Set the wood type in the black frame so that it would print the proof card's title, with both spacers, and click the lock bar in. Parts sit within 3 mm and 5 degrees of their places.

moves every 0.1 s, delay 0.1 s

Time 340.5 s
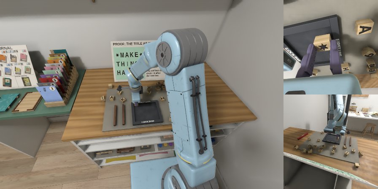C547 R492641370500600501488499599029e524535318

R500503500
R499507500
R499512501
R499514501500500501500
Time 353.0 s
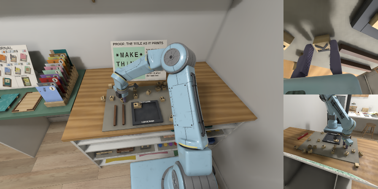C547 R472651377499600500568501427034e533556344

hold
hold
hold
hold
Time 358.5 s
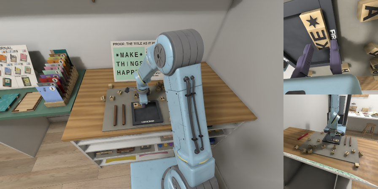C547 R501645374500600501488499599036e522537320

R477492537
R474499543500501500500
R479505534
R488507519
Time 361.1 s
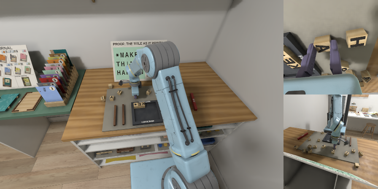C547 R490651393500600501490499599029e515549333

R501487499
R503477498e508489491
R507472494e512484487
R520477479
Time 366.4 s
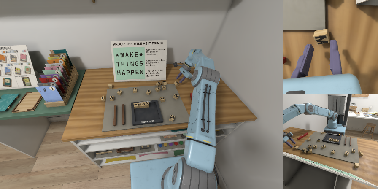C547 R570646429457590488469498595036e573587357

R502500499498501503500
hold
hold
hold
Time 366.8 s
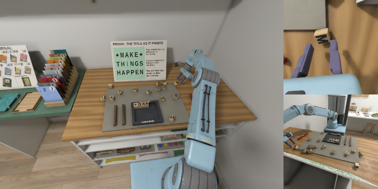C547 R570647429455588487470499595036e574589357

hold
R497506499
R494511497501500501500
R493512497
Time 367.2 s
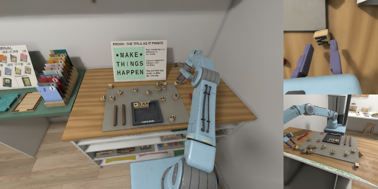C547 R569649429454588487470498595036e574588357

R495510497
R496507498
R499502499
hold
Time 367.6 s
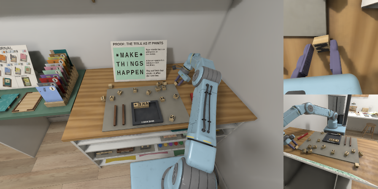C547 R568652428454588488470498595036e574587357

R500500500500500500464
hold
hold
hold
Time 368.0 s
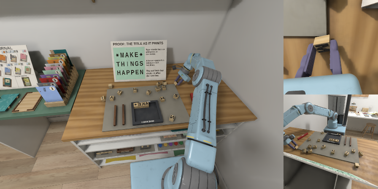C547 R568652428454588488470498595029e574587357

hold
hold
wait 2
R501494500
R503487500
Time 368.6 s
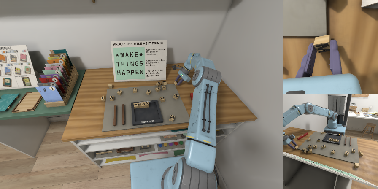C547 R568652428454588488470498595029e574587356

R503477500
R501471499500500499500
R492477491500500497500
R483487482500501495500
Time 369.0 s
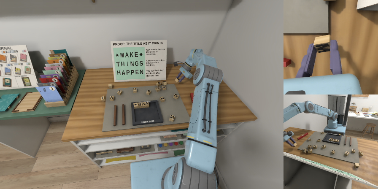C547 R568641427455589488470498595029e573580354

R478490477501502494500e489454478
R474493472501503493500e486454476
R470498469501503492500
R466500467501503491500
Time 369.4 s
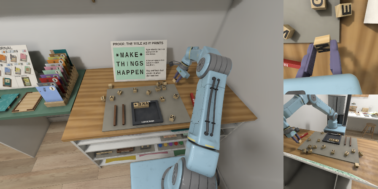C547 R558638416463593491474499596029e566559344

R462500462501503490500
R460500459501504489500
R457500457501504489500
R458500457501504489500
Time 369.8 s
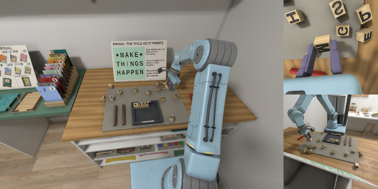C547 R541638400478597495479500598029e551543332

R459500457502504489500
R460500459502504489500
R463501463502504490500
R468503469502503492500
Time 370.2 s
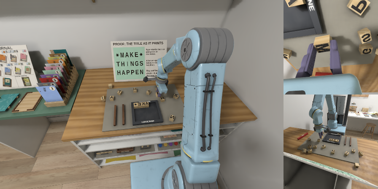C547 R523639381493600499486500599029e535534319

R481507481501502495500
R492509492
R497505497
hold
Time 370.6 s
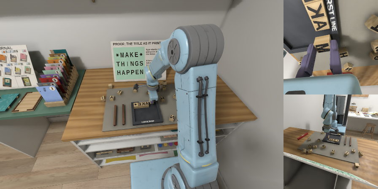C547 R515641374500600501488499599029e530533317

hold
hold
R500506500
R500512501
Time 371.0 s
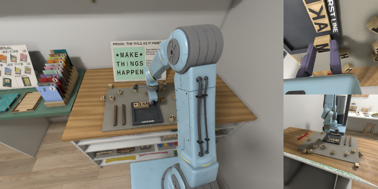C547 R515642374500600501488499599029e530534317

R499515501500500499500
R498514502501501499500
R497511502e499505508
R498508502500500500500
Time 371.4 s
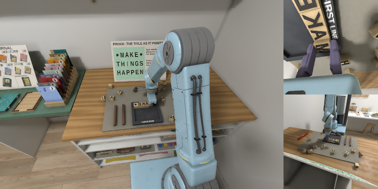C547 R514648374501600501489499599029e529536321

hold
R499501502501500500510
R499501501501500500507
hold
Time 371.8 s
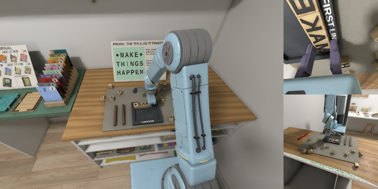C547 R514649374501600501489499599036e528537322

hold
hold
hold
R500493501
R498487502500501500500
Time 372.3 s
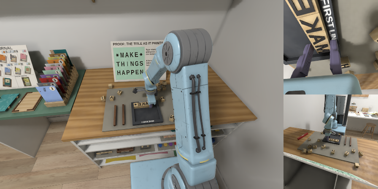C547 R514648374501600501489499599036e528536321

R489484508500506501500
R477485515501514501495
R461491525502524501500
R448497532502531501500
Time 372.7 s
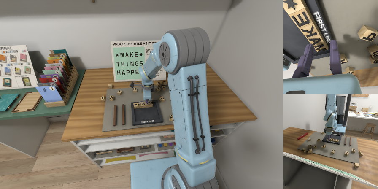C547 R504642381500600503510497599031e522538321

R443501535502534502500
R443501535503535502500
R444500535503535502500
R445501534502533503500
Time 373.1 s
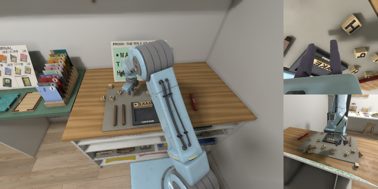C547 R479642397499600506559496580031e504550327

R448500533502532504500e467537516
R451501531502530503500e471539516
R457501528502527503500
R462501525502523503500
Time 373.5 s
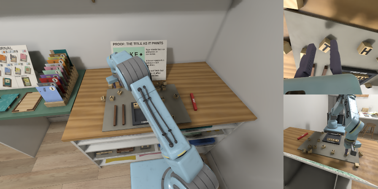C547 R457643410498600509589498546031e490567334

R467501523502521503500
R474504518501516502500
R484507512501510501500
R493505507501506501500
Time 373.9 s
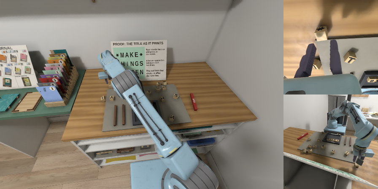C547 R445644417497599511597500523031e484583340

R497502503
hold
hold
R501506501500499500500
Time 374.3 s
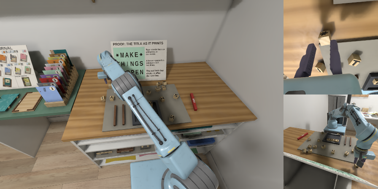C547 R444645418497599511598501521031e484585340

R500511503500498500500
R500513503
R499511501
R499507500
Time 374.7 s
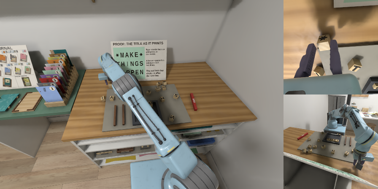C547 R444649419497599511597501522031e484588342

R498503500
hold
hold
R500499500500500500469
hold
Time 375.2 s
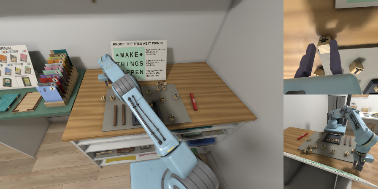C547 R444650419497599511597501523031e484588342

hold
hold
hold
hold
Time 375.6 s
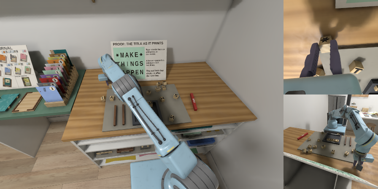C547 R444650419497599511597501523023e484588342

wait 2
R500495500
R501488499501499500500
R505480497503496503500
R510476493505494507500
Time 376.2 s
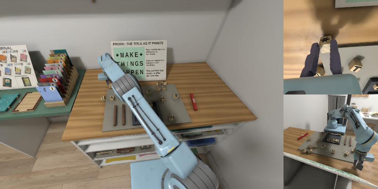C547 R444646418496599512597501524023e485582340

R514481491507492509500
R515491491509491509500
R516498491510491509500
R516499490510491509500
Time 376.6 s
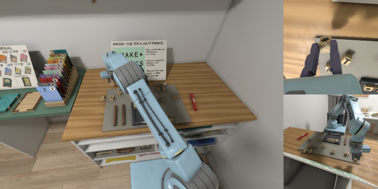C547 R450640415481596522593510536023e493562332

R516499490510491510500
R515500490510491510500
R514499492510492508500
R512499493510493506500
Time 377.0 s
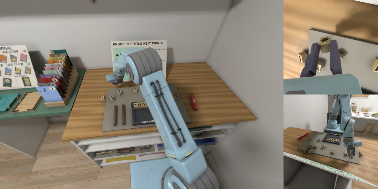C547 R457640411464587533585516550023e508551331

R511500493509494506500
R512499493509494506500
R513499493509494506500
R512500493509494506500
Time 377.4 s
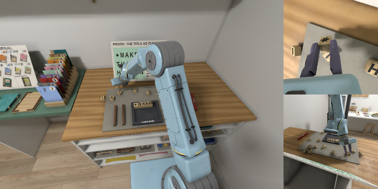C547 R463640407454578542578514560023e526548335

R512500493509494506500
R513499492511494507500
R515498492512494507500
R515499492513494507500e555524514
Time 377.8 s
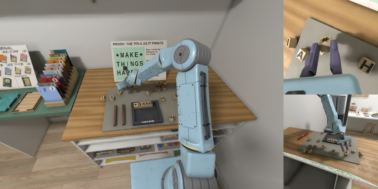C547 R469640404443567549572511569023e551554343

R514500491513494507500e549525511
R515500490513494507500e546527509
R514504492512495506500
R511514494510496505500
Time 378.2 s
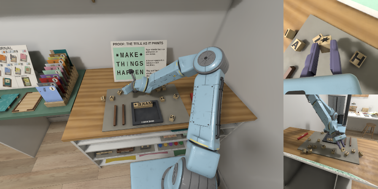C547 R476640400433550555565503576023e571565347

R507519496506497504500
R503515497
R501509499
R499506500
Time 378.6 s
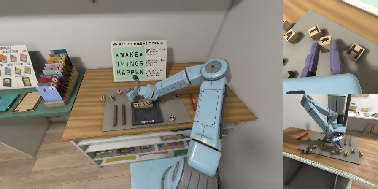C547 R478646398429543556562500578023e577576351

R500504500
R500502500
R500501500500500500510
R500500500500500500509
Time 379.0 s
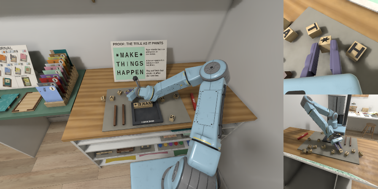C547 R478647398429543556562500578023e577577351

hold
hold
hold
R501500502
